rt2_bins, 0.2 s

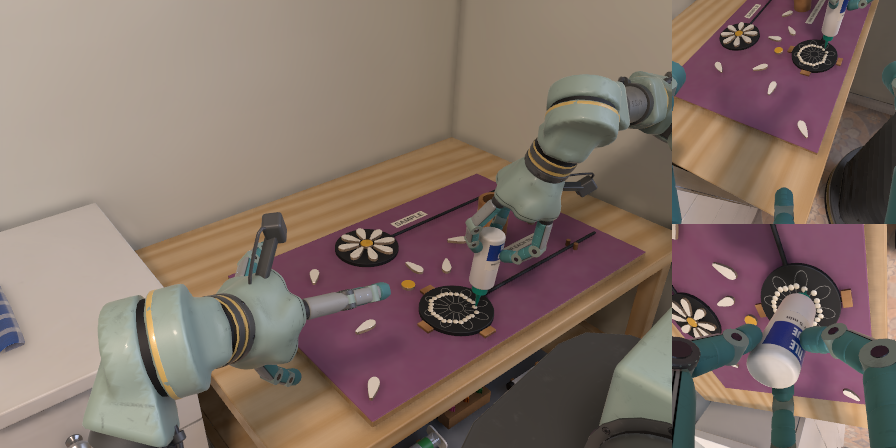R 405 -205 945, 38 3 -92, -54 82 -19, 33, tips 0 -27 146, 19 11 145, -22 12 146. L 417 127 1015, 29 -83 -48, -78 -49 39, 142, tips 0 82 147, 71 -41 147, -71 -41 147. Base. Camera 12 445 1430, 64 -57 -52, -68 -73 -3

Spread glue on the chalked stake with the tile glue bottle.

0 129 126 123 128 128 128 222 128 128 128 128 128 128 128 128 128 128 128 128 128 128 128 0 128 128 128 128 128 128 128 128 128 128 128 128
